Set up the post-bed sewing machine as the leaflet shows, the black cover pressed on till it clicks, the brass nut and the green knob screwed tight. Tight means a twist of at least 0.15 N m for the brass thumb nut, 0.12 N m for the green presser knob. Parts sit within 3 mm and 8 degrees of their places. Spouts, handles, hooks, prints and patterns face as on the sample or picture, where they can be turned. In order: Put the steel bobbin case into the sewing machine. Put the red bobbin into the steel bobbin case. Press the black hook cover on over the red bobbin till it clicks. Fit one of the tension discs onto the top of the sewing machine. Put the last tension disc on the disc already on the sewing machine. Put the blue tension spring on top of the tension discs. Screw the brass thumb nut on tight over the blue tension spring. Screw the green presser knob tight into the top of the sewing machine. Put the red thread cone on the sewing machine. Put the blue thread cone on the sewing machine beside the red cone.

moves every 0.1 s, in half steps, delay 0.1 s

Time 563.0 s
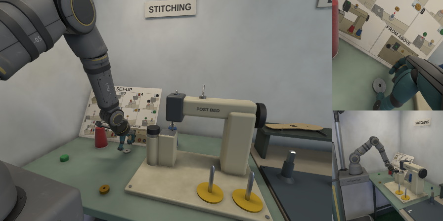C515 R457587405488599506546500589029t513510591i513567592m505537563e450473338

R500506500t500505500i501493498m500500498
Rt500502500i500499500m501500500
Rt500501499i499502501
Ri499504501m500500501
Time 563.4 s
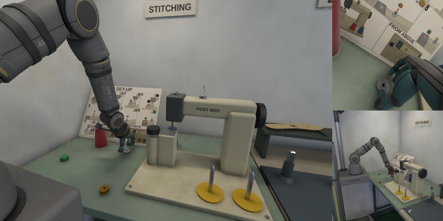C515 R457588405487599506546500589025t513513591i513564591m506536562e451474339

R501504498
R501512496i500501500
R499520496
R500524498
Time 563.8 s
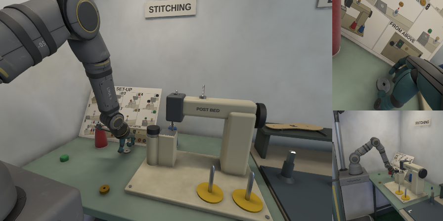C515 R457590405488599506546500589027t513512591i513566591m505537562e451475339

R500520500
hold
hold
Rt500503500i500497500
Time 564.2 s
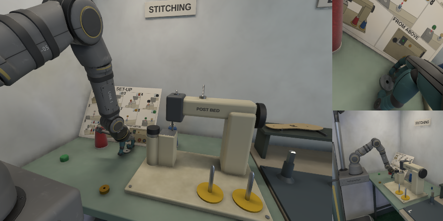C515 R457592405488599506546500589027t513512590i513566591m505537562e452477340

Rt501505500i501495500
hold
Ri501495500
Ri500495500
Ri500495500
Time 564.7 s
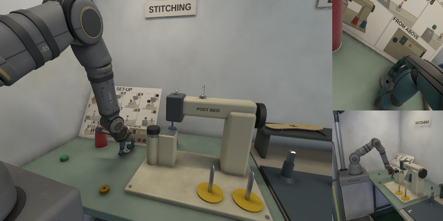C515 R457592405488599506546500589020t514516590i514561591m505537562e452477340

Rt499496500i500495500
Ri500495500
Ri500495500
Ri501495500
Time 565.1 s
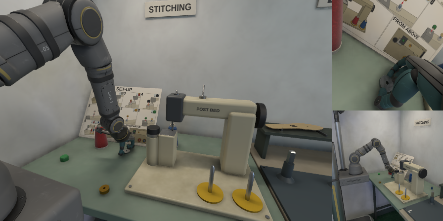C515 R457592405488599506546500589019t513515590i514555591m505537562e452477340

Ri500499500
Rt500501500i500499499m500500499
Rt500504500i500497498m500500497
Rt501506500i501495498
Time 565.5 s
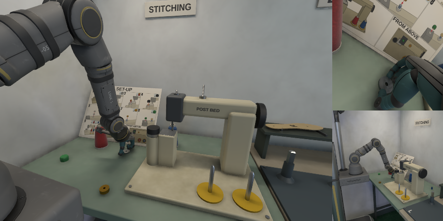C515 R457592405488599506546500589019t513514590i515554591m505537562e452477340

Rt500505500m500500497
Rt500505499i501493498m500500497
Ri501492497
Rm500500497
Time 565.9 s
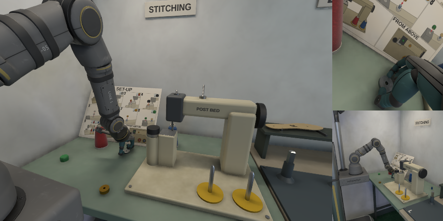C515 R457592405488599506546500589016t514517591i515555592m505537558e452477340

hold
hold
R503502505m500500498
R507498511
R508492517
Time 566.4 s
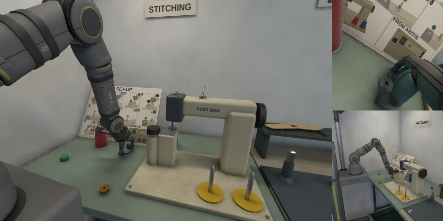C515 R457592405488599506546500589016t514517591i514555592m505537555e452477340

R510484516m500501498
R509466510
R509444502
R518416496500498500500
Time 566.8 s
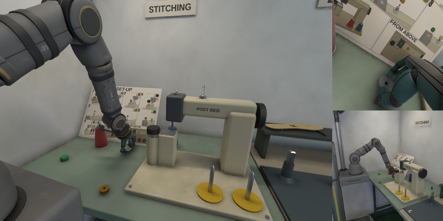C515 R459589407488599506546500589016t514517591i514555592m505538553e451474339

R530394489
R549382482500496500500
R561380479
R573384477
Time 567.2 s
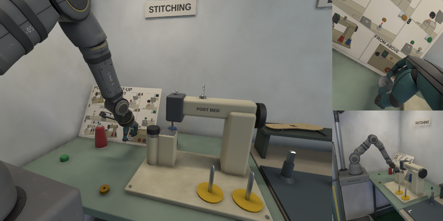C515 R464572405488599506545500590016t514517592i514555592m505538553e450463328

R578386475
R581388477
R580386481500504500500
R571382487500508502500
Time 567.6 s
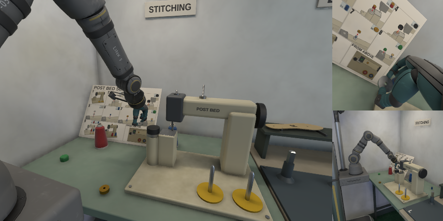C515 R476552402488599506544500590016t514517592i514555592m505538553e451456316

R564378493500512502500
R559376498500518500500
R559376498500520500500
R567382494500522500500
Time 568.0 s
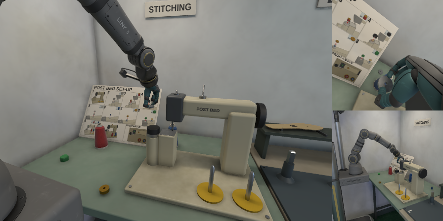C515 R487532400488599508551500586016t514517592i514555592m505538553e447453311

R578390483500522500500
R594408471500520500500t498504497
R606426460500516500500
R615444450500512500500
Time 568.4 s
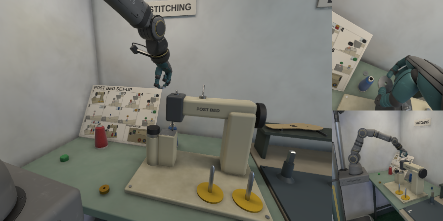C515 R500514397489599509561500579016t514518592i514555592m505538553e447452309

R620458445500508500500t499502498i502493497
R619472441500506500500t499500498i501494498
R616486442500504500500i501495498m500500501
R597504450500504500500m500500502
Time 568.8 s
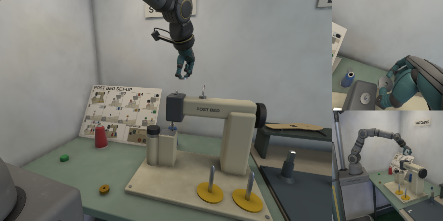C515 R520507388489599510565500576017t513517591i515554592m505538553e454455309

R574516464t500501499
R540516480m500499502
R519510491
hold
